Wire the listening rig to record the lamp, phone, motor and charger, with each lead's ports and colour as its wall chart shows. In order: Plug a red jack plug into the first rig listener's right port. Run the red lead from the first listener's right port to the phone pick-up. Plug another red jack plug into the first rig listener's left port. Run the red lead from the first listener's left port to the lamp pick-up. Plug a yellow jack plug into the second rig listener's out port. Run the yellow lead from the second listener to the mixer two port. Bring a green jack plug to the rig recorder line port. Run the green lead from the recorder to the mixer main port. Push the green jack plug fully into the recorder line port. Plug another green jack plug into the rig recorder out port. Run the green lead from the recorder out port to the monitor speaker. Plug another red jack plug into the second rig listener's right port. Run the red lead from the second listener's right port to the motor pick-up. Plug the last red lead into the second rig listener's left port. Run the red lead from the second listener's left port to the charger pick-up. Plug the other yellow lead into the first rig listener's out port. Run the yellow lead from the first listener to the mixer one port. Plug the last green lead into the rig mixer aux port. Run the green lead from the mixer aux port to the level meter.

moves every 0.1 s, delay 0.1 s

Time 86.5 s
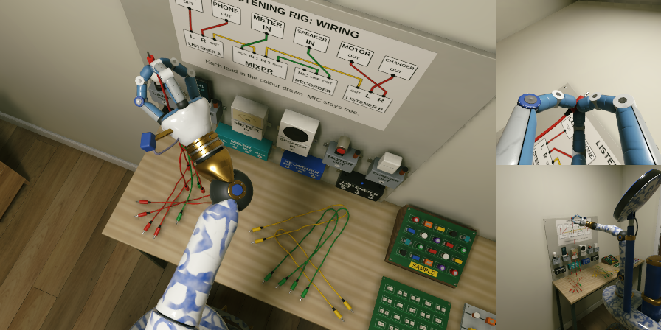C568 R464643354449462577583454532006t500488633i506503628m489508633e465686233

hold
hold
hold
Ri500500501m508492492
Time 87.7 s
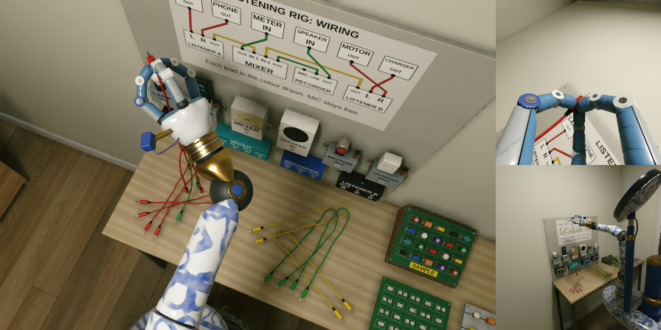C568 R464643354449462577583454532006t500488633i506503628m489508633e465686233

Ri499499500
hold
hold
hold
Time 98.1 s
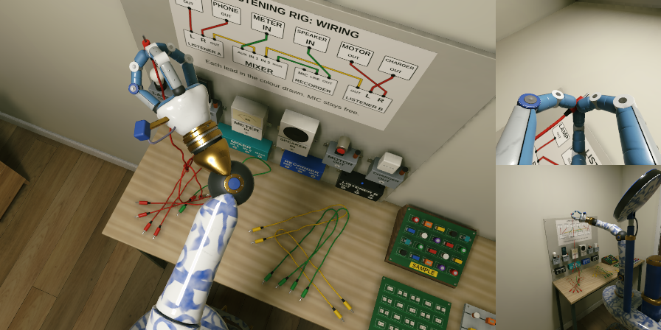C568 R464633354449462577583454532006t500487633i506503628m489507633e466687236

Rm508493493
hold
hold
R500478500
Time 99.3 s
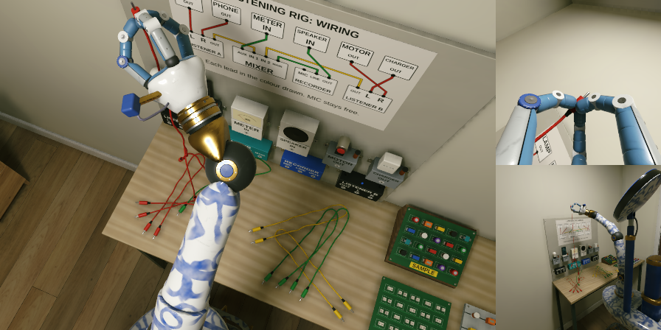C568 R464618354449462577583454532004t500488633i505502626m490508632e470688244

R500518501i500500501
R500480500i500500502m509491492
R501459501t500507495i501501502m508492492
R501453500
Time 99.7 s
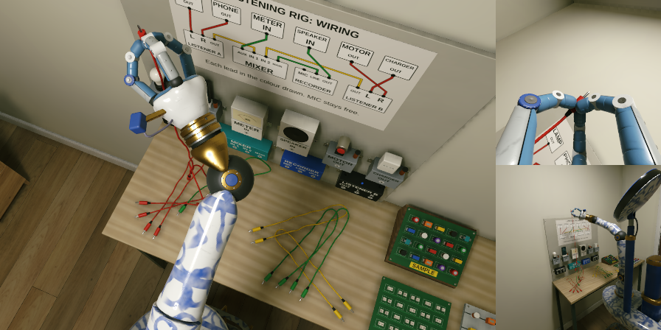C568 R464625354449462577583454532004t500488633i505502627m490509632e468687240

R501461499
R501496500
R500530501m508491492
R499544498i500500502
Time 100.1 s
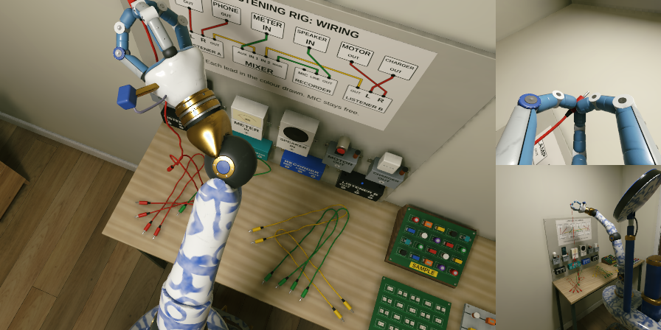C568 R464613355449463577582453533005t500488633i505503627m490509633e472689249

R499547500
hold
R500487501
R501461501t500506495i502501503m507492493
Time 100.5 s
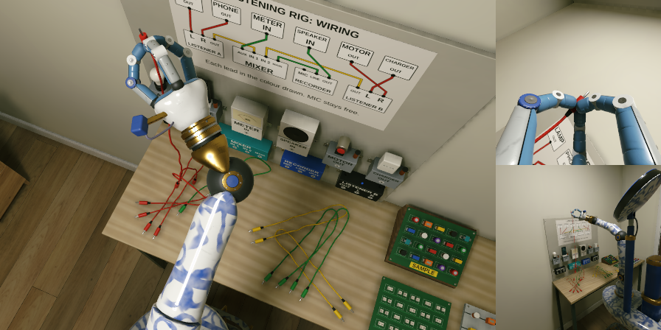C568 R464629354449461577583454531005t500488633i505502627m490509633e467687237

R501454500t500505496i503502504m506492494
R501457499t500507495i501501503m507492493
R501488500i500500501m508491492
R500525501
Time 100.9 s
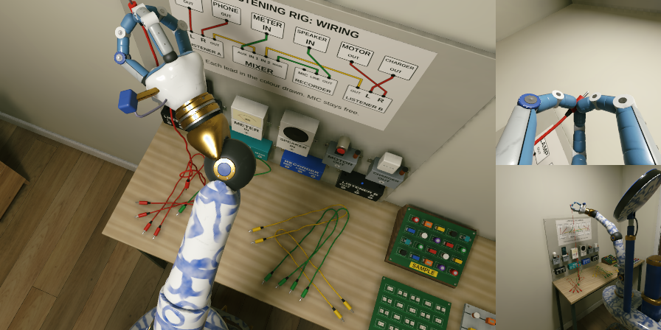C568 R464611354449463577582453532005t500488633i506503628m489508633e473690251

R499542498
R499547499t500508494i499500501
R500534502
R500496501
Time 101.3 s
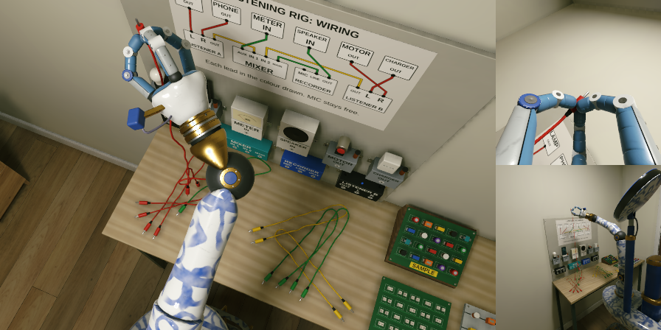C568 R464626354449461577583454531005t500488633i506503627m489508633e467687238

R501465501t500507495i500500502m507492493
R501455501i500500501m508491492
R501454500i499500501
R501481500
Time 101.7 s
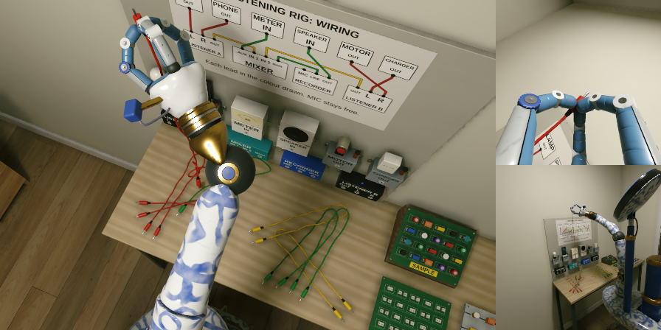C568 R464617354449463577582453532005t500488633i506503628m489508633e471688245

R500520500t500508494
R498540498
R499546499
R501539502
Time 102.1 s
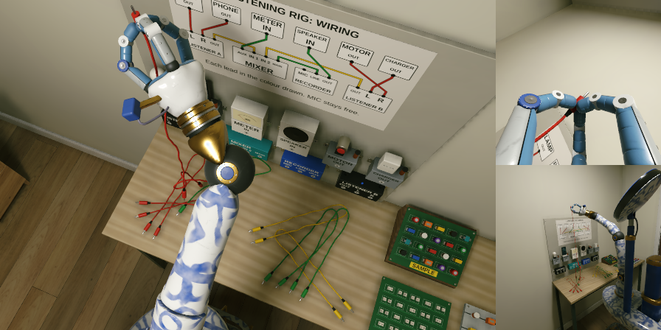C568 R464620354449462577583454532005t500488633i505503628m489508633e469688242

R500504501
R500469501
R501455501t500506495i501500502m507492493
R502453500t500507495i500500501m508492492
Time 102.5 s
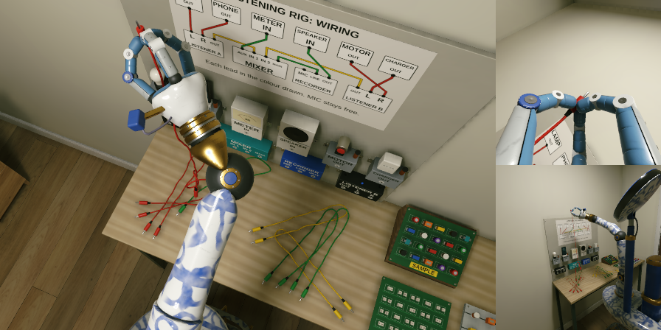C568 R464623354449462577583453532005t500488633i505503628m489508633e469687241

R502466499m508491492
R501490500i499500501
R500503500
hold
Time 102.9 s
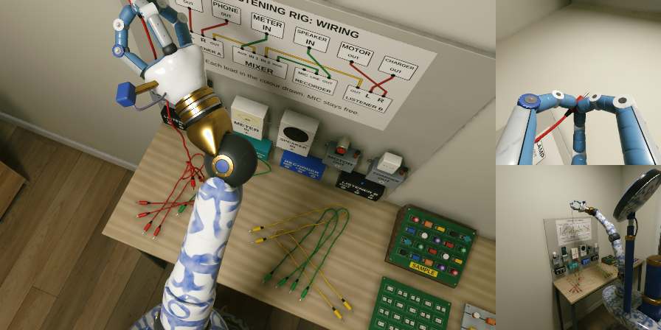C568 R464610355449463577582453532005t500488633i505503628m489508633e474690252

hold
hold
hold
hold
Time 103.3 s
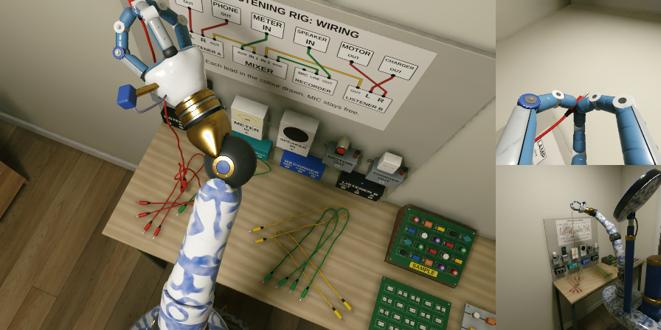C568 R464611354449462577583454532005t500488633i505503628m489508633e473690251

R500500500
hold
hold
hold
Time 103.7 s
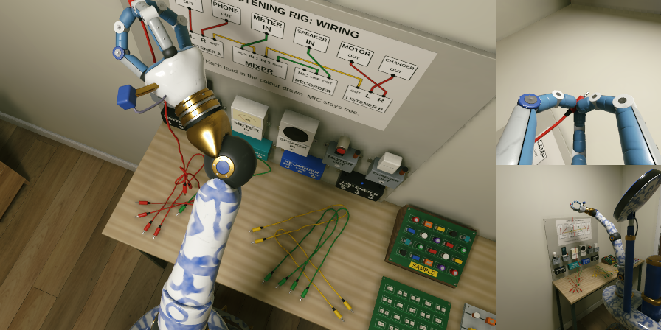C568 R464611354449462577583454532005t500488633i505503628m489508633e473690251

hold
hold
hold
hold
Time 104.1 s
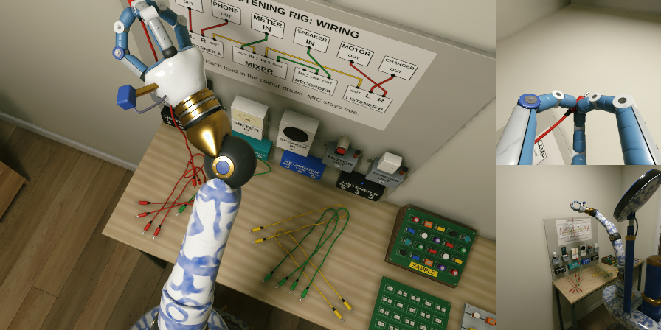C568 R464611354449462577583453532005t500488633i505503628m489508633e473690251

hold
hold
hold
hold
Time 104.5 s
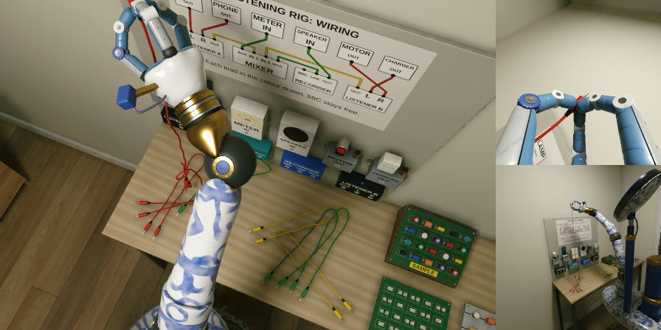C568 R464611354449462577583453532005t500488633i505503628m489508633e473690251

hold
hold
hold
hold
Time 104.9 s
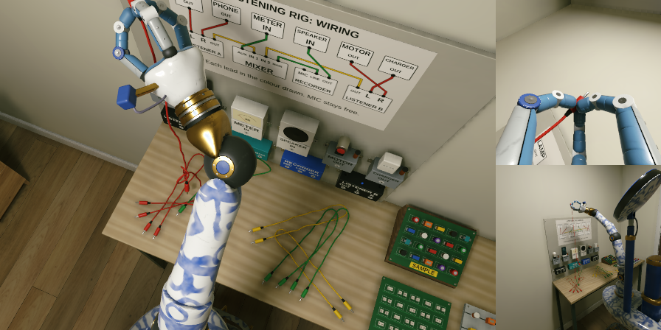C568 R464611354449462577583453532005t500488633i505503628m489508633e473690251

hold
hold
hold
hold
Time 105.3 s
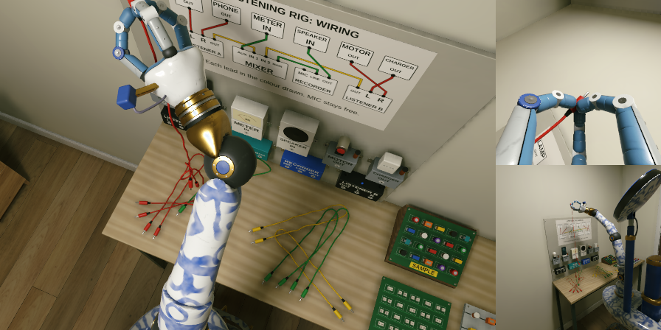C568 R464611354449462577583453532005t500488633i505503628m489508633e473690251

hold
hold
hold
hold
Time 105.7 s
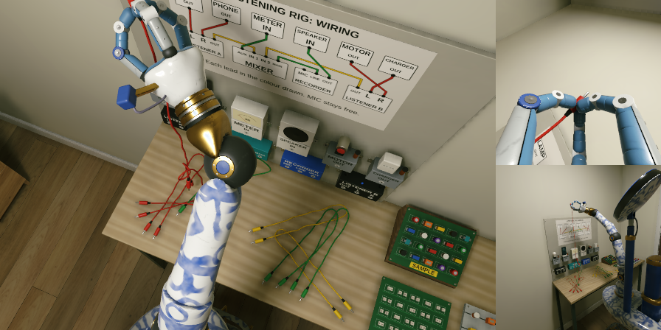C568 R464611354449462577583453532005t500488633i505503628m489508633e473690251

hold
hold
hold
hold
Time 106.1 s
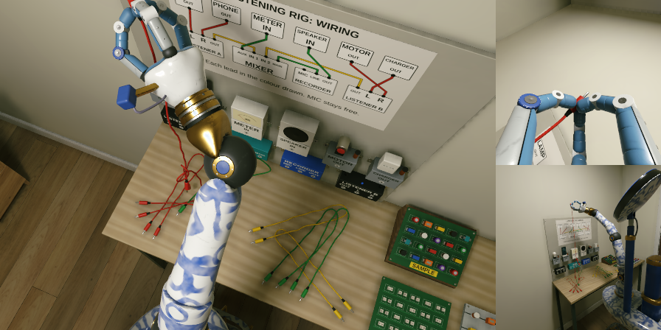C568 R464611354449462577583453532005t500488633i505503628m489508633e473690251

hold
hold
hold
hold
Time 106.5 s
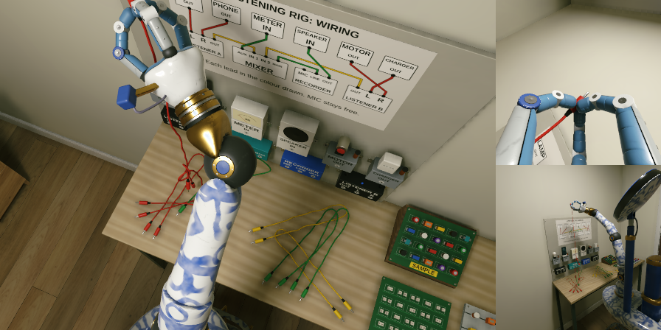C568 R464611354449462577583453532005t500488633i505503628m489508633e473690251

hold
hold
hold
hold
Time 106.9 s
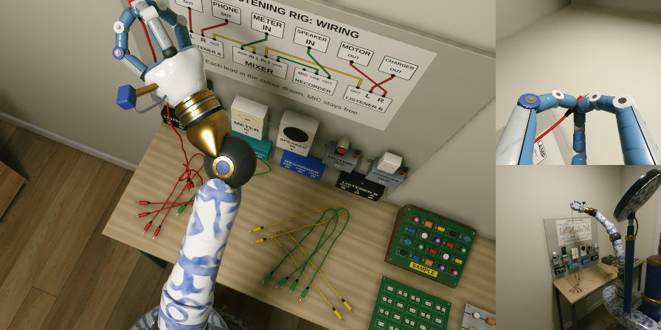C568 R464611354449462577583453532005t500488633i505503628m489508633e473690251

hold
R499524500
R499548500
R498555498
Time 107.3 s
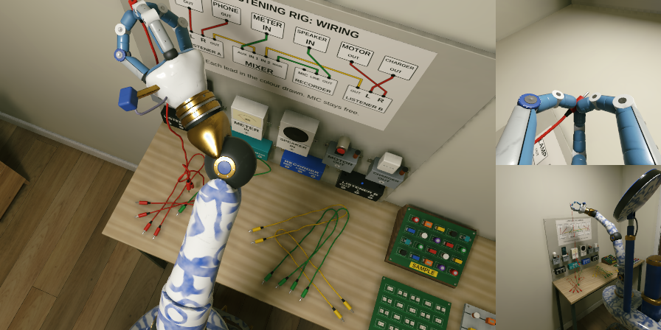C568 R464615355449462577583454532005t500488633i505503628m489508633e472689246

R500529501
R501487502
R501461501
R501454500i501500502m507492493
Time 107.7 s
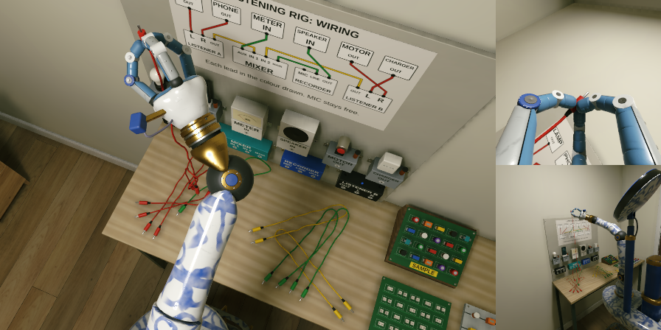C568 R464625354449462577583454532005t500488633i505503628m489508633e468687239

R501458499i500499501m508492492
R501492500
R500528500
R498544498i500500501
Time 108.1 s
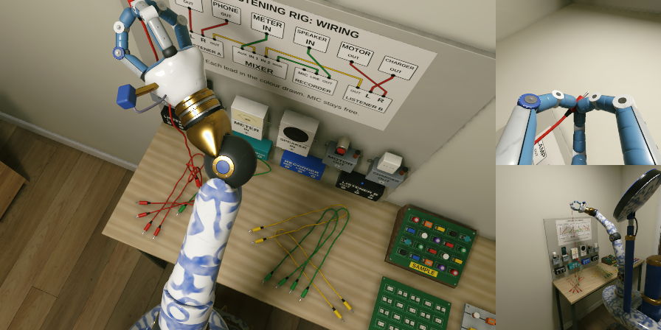C568 R464613355449463577582453532005t500488633i505503628m489508633e473689249

R499546500
R501529503
R501492501
R501464500t500506495i501500501m506492493
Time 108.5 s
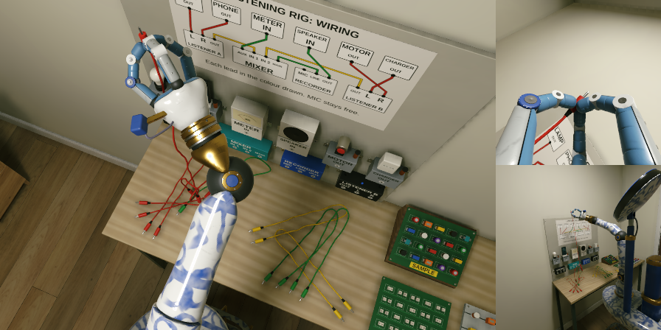C568 R464629354449461577583454531005t500488633i505503628m489508633e467687237

R501454500t500507495i500500501m507492493
R501455500t500508494m508491492
R501485500i499499500
R500522500
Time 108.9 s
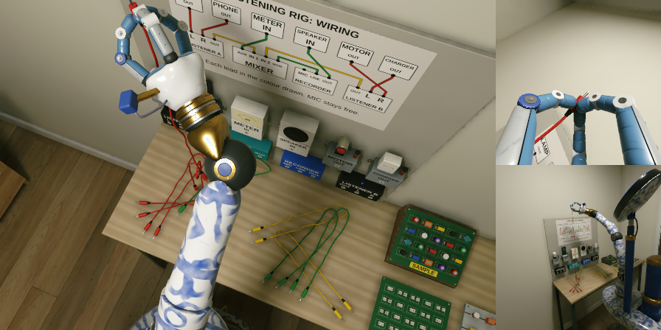C568 R464612354449463577582453532005t500488633i505503627m489508632e474690250

R498541498
R499546500
R500536502
R500500501
